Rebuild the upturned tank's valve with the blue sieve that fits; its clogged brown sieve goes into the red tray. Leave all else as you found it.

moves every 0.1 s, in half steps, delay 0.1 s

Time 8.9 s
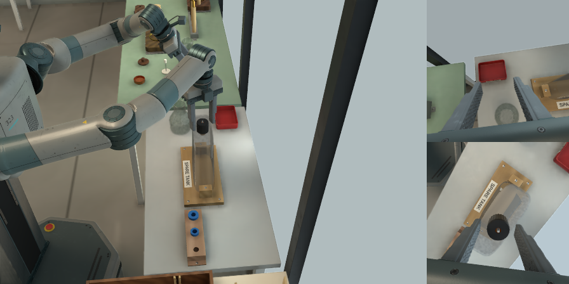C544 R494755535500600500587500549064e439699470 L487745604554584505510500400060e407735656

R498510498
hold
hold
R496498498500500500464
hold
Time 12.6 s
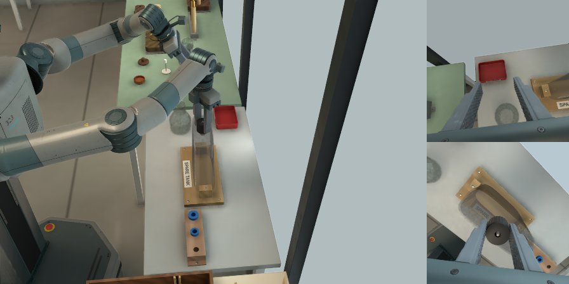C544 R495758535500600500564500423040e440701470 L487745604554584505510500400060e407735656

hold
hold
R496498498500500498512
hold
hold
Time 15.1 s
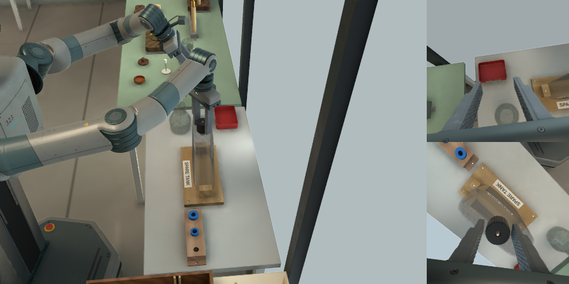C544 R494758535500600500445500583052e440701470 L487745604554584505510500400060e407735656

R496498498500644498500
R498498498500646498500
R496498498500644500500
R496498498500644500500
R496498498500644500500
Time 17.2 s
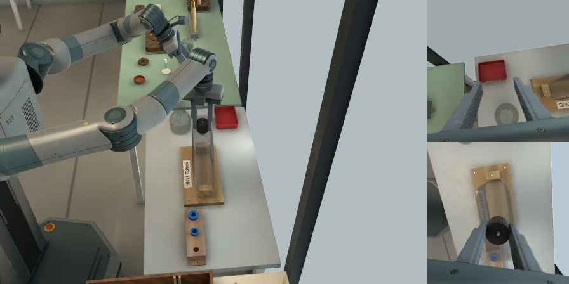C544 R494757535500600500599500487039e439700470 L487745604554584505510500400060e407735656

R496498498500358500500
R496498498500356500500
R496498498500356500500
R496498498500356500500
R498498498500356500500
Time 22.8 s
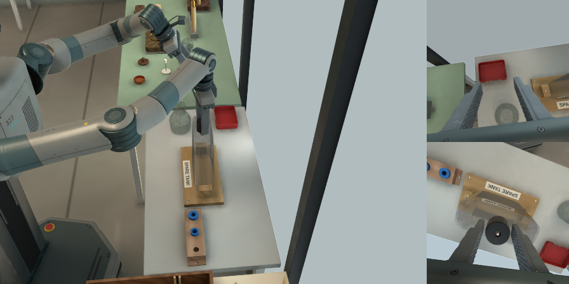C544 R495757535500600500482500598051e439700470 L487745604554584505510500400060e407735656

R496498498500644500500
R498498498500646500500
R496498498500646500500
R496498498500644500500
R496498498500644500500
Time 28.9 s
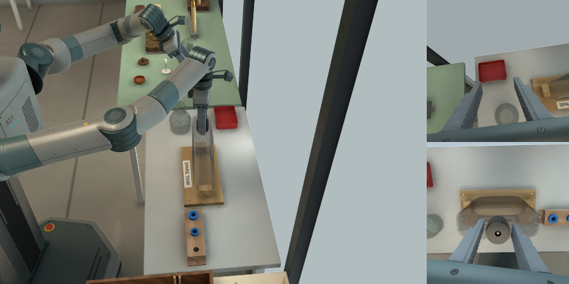C544 R495756535500600500483500402051e439700470 L487745604554584505510500400060e407735656

R496500498500642500500
R496500498502642500500
R496498498502644500500
R496498498502644500500
R496498498500642500500
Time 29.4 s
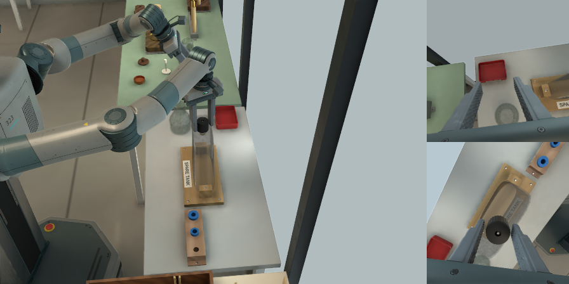C544 R494756535500600500407500462051e439700470 L487745604554584505510500400060e407735656

R498500498500642500500
R498498498500642500500
R496498498500642500500
R496498498500642500500
R496498498500642498500
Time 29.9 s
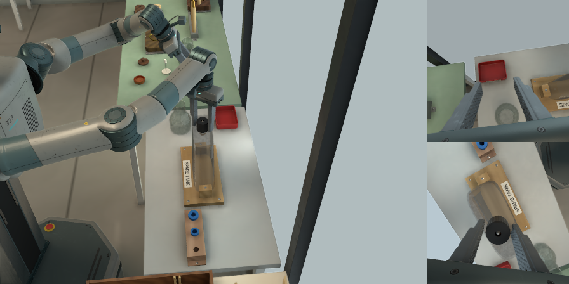C544 R495757535500600500419500559051e439700470 L487745604554584505510500400060e407735656

R496498498500644498500
R496498498500644500500e499508510
R496498498500642500500
R496498498500642500500
R498498498500642500500
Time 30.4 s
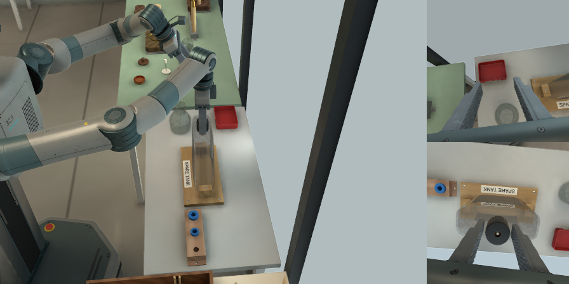C544 R494757535500600500507500600051e439700470 L487745604554584505510500400060e407735656

R496498498500642500500
R496498498500642500500
R496498498500642500500
R496496498500644500500
R496496498500644500500
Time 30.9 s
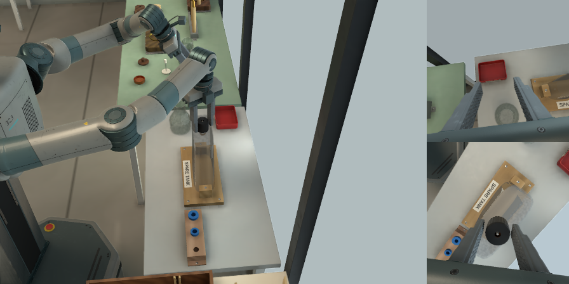C544 R494757535500600500588500547051e439700470 L487745604554584505510500400060e407735656

R496498498500618500500
R496498498500574500500
hold
R498498498500512500500
R498498498500504500477
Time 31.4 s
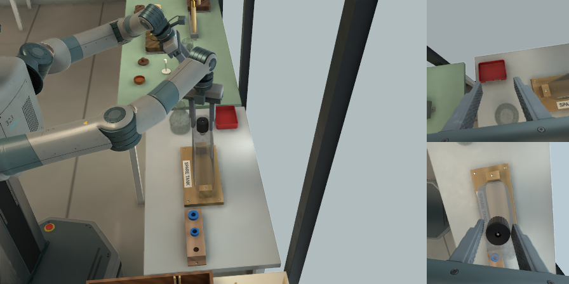C544 R494757535500600500597500477051e439699470 L487745604554584505510500400060e407735656

hold
hold
hold
R496498498500474498500
R496496498500432498500
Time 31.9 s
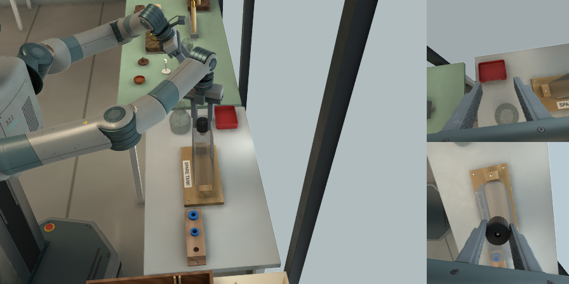C544 R494757535500600500597500475040e439699470 L487745604554584505510500400060e407735656

R496496498500392500500
R496494498500370500500
R496494498500362498500
R496494498500358498500
R498494498500358500500
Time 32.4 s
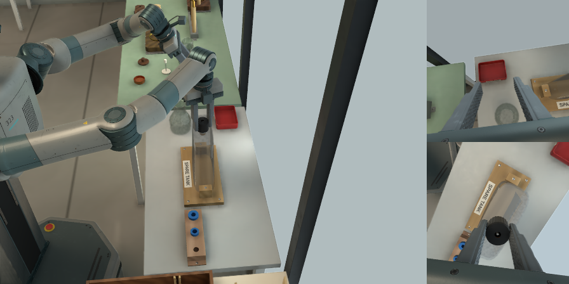C544 R494757535500600500586500551040e439700470 L487745604554584505510500400060e407735656

R498492498500356500500
R498492498500356500500
R498492498500356500500
R498490498500358500500
R498490498500358500500
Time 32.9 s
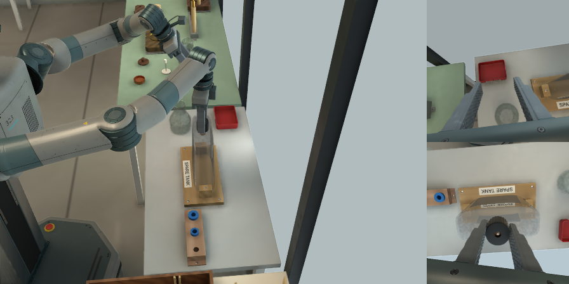C544 R494757535500600500502500600040e439700470 L487745604554584505510500400060e407735656

R498490498500358500500
R498490498500358500500
R498490500500358500500
R498490500500358500500
R498490500500356500500
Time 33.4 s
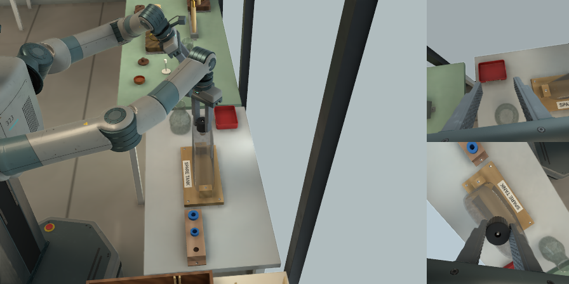C544 R494756534500600500417500555040e439700470 L487745604554584505510500400060e407735656

R498490500500356500500
R498490500500356500500
R496490500500358500500
R496490500500358500500
R496490500500358500500
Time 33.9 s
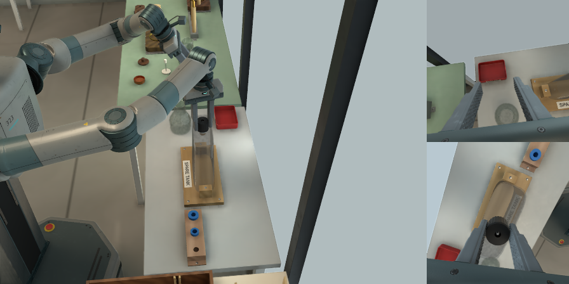C544 R495756534500600500409500459040e439700470 L487745604554584505510500400060e407735656

R496490500500356500500
R496490500500356500500
R496490500500356500500
R496494498500358500500
R498498498500358500500
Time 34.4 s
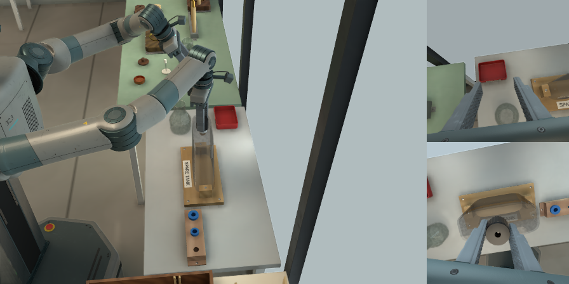C544 R494755535500600500488500401040e439699470 L487745604554584505510500400060e407735656

R498500498500358500500
R496498498500382500500
R496498498500424498500
hold
hold
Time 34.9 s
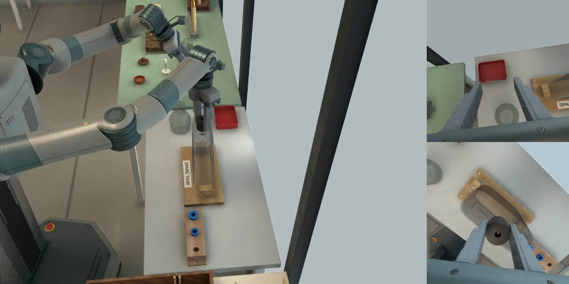C544 R495755535500600500563500423040e439700470 L487745604554584505510500400060e407735656

hold
R496498498
R496496498
R496492498
R496484498
R496470498
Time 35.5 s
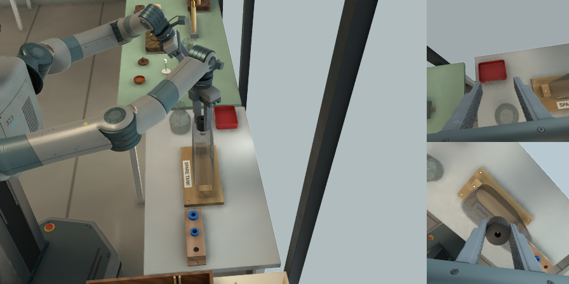C544 R495755535500600500565500424040e439699470 L487745604554584505510500400060e407735656

R496454498
R496440496
R494432494
R491434481500504498500
R487442463500510496500
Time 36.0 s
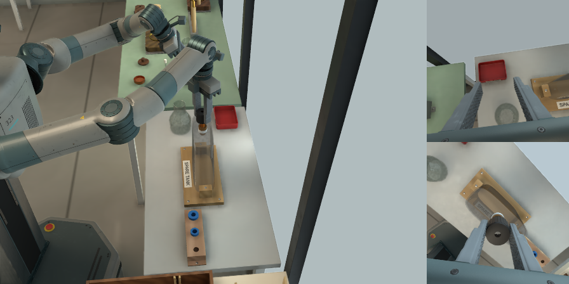C544 R494745534500600500565500424040e438694471 L487745604554584505510500400060e407735656

R481456432503518492500e513490411
R475468406505524488500e516498371
R470480386505528486500
R467486373505532484500 L498496494500500500479
R466490369505534484500 L499496488500502500500
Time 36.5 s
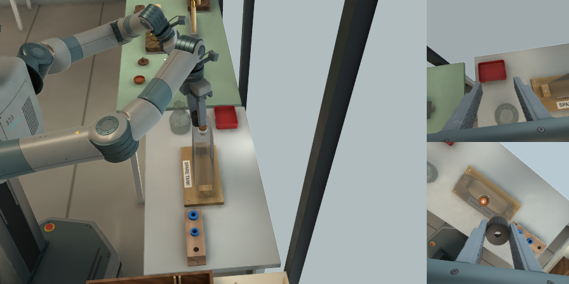C544 R491737519509600502553497416040e440691451 L487745603554584505510500400059e407735656

R464490367505534484500 L500496476500504500500e515494491
R464490367505534484500 L504498452500506498500e523484488
R464490365505534484500 L507498426500508498500e538472479
R464490365505534484500 L511496405500512498500e550468470
R464490365505534484500 L512496391500514498500e561478458
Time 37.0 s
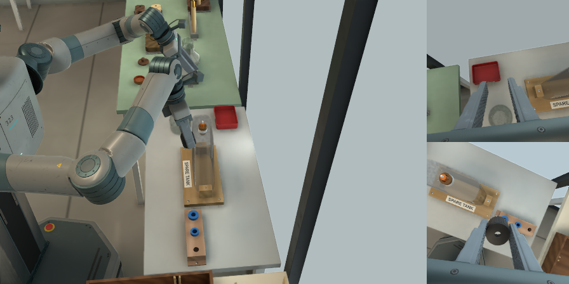C544 R484736492522598502531495405040e436691419 L488745595555584503506500400039e410733655

R464490365505534484500 L513496383500516498500e568480449
R466490365505534484500 L513496379498516498500e571484441
R464490365505534484500 L513496379498516498500e571490435
R464488365505534484500 L513496379498516496500e569486431
R464488365505534484500 L513496379500516496500e567480431
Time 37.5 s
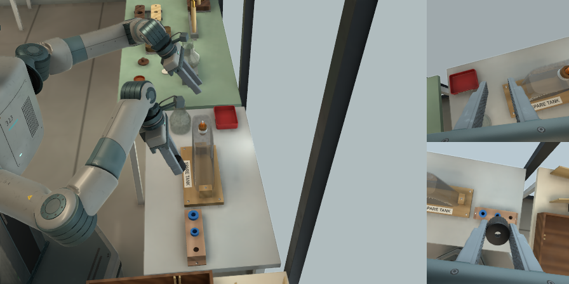C544 R478734464533594499507497400040e424693392 L492745571556583497495500400039e424728644

R464488365505534484500 L513496379500516496500e566484427
R466488365505536484500 L513496381500516498500e564492423
R464488365505536484500 L513496381498516498500
R464490365505534482500 L510498388498514498500
R464490367503534482500 L509496402500512498500
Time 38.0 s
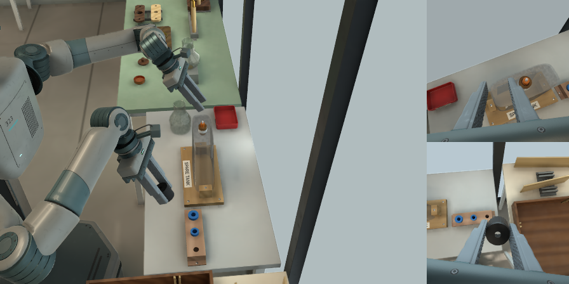C544 R471732437543590494482502402040e406695371 L495745547557582491484500401039e437726629

R467490375503532484500 L505496426500510498500
R470490389503528486500 L504496450
R476490416503522490500 L502498474498504498500
R482494445500514494500
R490496471500508496500
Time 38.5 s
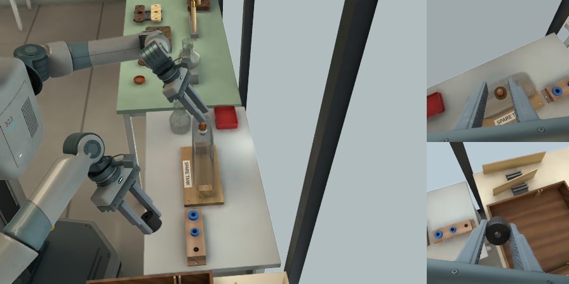C544 R465730413550585487463508407040e387700356 L496744534557581488479500402039e444726618

hold
hold
hold
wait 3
R500496504 L498498504
R500496506
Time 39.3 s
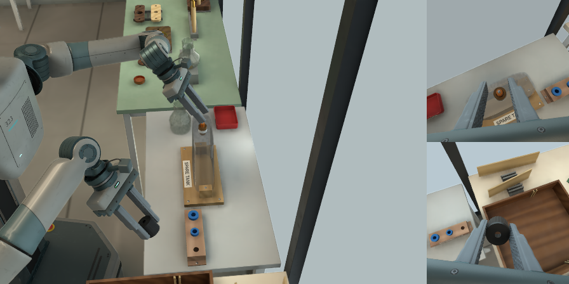C544 R465730411551585486461508408040e384700354 L496745534557581487478500402039e444726618

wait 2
R498498502
L498498502
hold
L498500502
L498504502
L498512500
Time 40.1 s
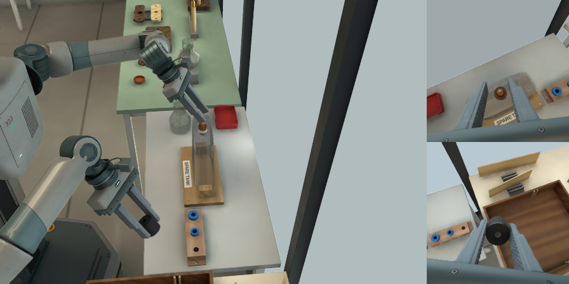C544 R465730411551585486461508408040e385700355 L496745534557581487479500402039e444726618

L500522500
L500530498
L500532500
L498530500
L498524502
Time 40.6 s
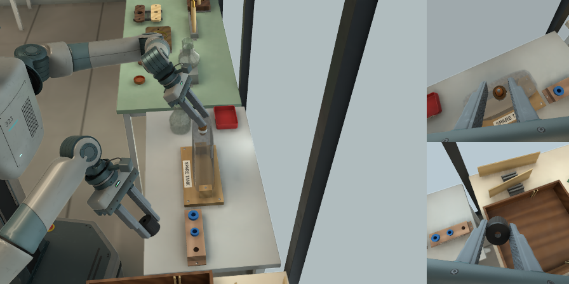C544 R465730411551585486461508408040e385700355 L497750534557581487479500402039e443729619

L498516500
hold
hold
hold
L498498502500500500470
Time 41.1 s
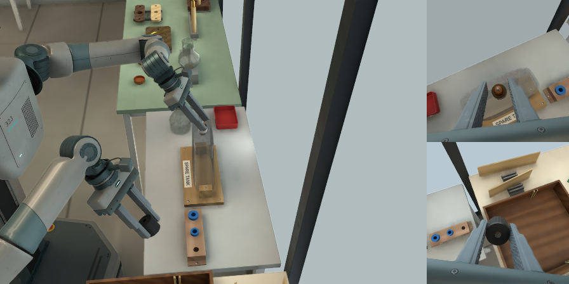C544 R465730411551585486461508408040e385700355 L497753534557581487479500402039e443731619

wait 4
L498498502500500500496
hold
hold
L498494500
L498486500
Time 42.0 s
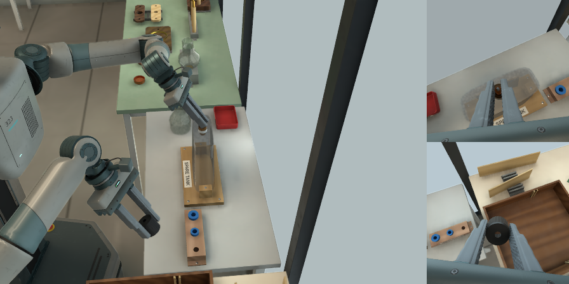C544 R465730411551585486461508408040e385700355 L497753534557581487479500402013e443731619

L498474500
L498460502
L498448502
L496442498
L497446486500502500500e513454485
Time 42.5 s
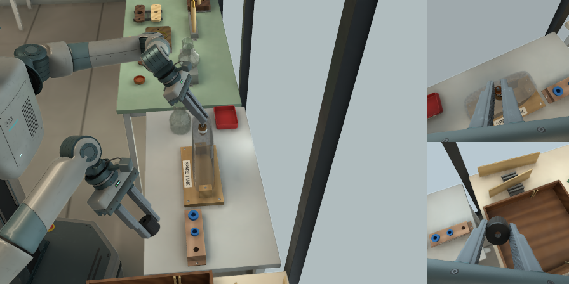C544 R465730411551585486461508408040e385700355 L497746534557581487478500402013e444728618

L496454468500506500500e516446479
L495472437500512500500e521452465
L493488409500516500500e528472442
L491502383500520500500e536494416
L492512369500522500500e537506404
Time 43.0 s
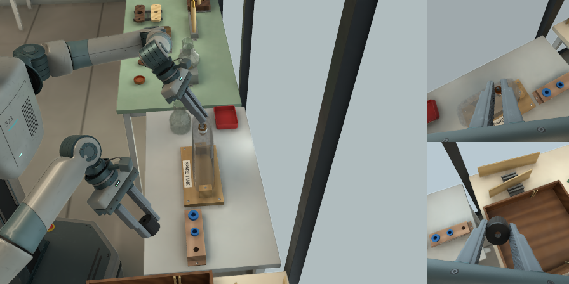C544 R465730411551585486461508408040e385700355 L496740523556581484472500404013e447719612

L490520363498524500500
L490522365498524498500
L487538373498524498500
L485556383498522498500
L484576397498522500500
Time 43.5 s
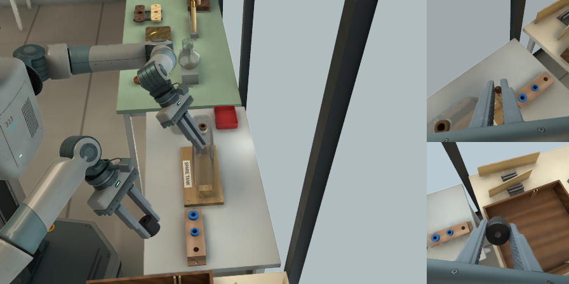C544 R465730411551585486461508408040e385700355 L495745495553581475457500410013e454721593

L483592406500520500500
L482604414500520500500
L482610416498518500500
L482610418498518500500
L482610420498518500500
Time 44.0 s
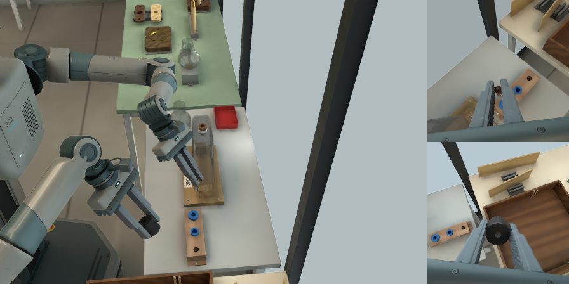C544 R465730411551585486461508408040e385700355 L492765476548582468445500417013e455732580

L483602427500518498500
L485590435500516498500
L488568451498512498500
L490546467498508500500
L493524483
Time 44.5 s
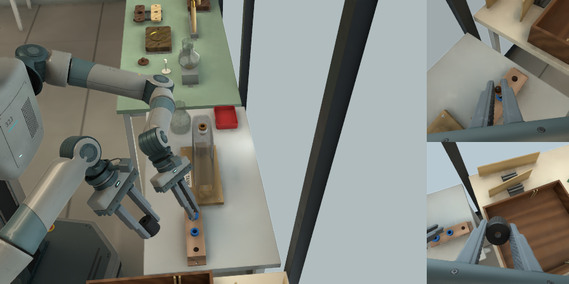C544 R465730411551585486461508408040e385700355 L489785462545581463436500423013e453744571

hold
L498500500500502500500
hold
hold
hold
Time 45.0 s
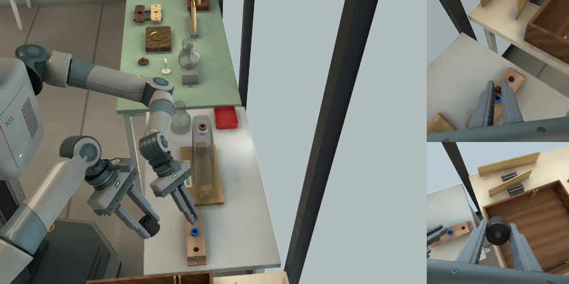C544 R465730411551585486461508408040e385700355 L488787460544581462435500424013e453747570

L500500496
L501504488
L504512474
L507520462
L508526450
L510532445
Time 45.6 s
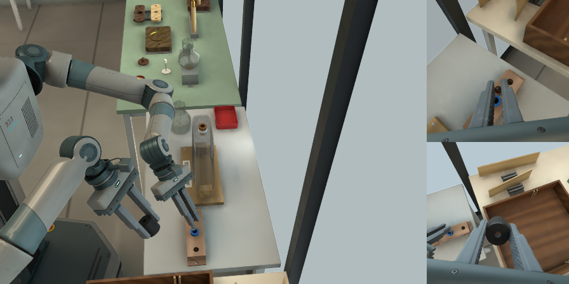C544 R465730411551585486461508408040e385700355 L489789456544581462435500424013e452747566

L508534448
L507534458
L504532474
L501532488e493512485
L500532496
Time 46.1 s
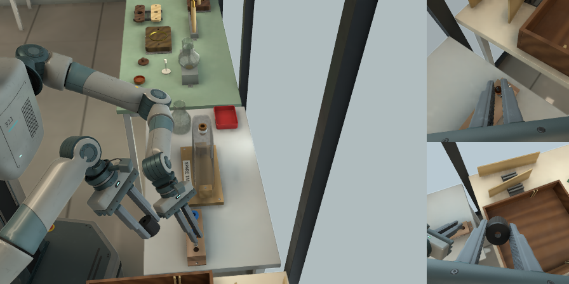C544 R465730411551585486461508408040e385700355 L491796446544581462435500424013e451750556

L500532500
L498534502
L498532502
L498530504
L498526504
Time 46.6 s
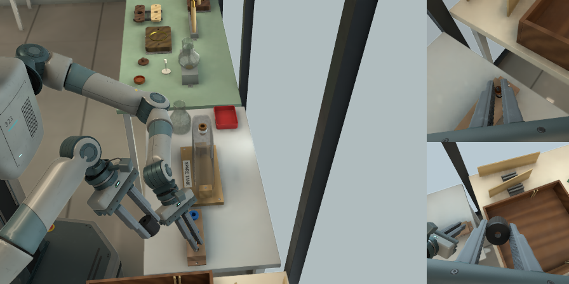C544 R465730411551585486461508408040e385700355 L491803446544581462435500424013e449753556

L498520502
L498514502
hold
hold
L498502502500500500516
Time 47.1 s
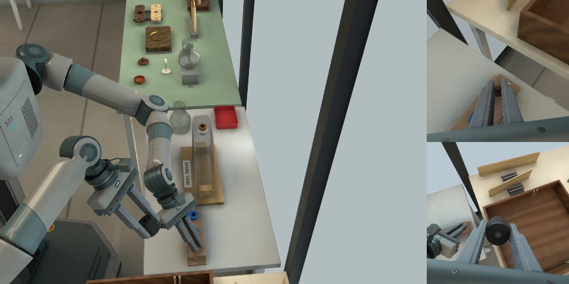C544 R465730411551585486461508408040e385700355 L491807446544581462435500424012e448756556

hold
hold
hold
hold
L498490502
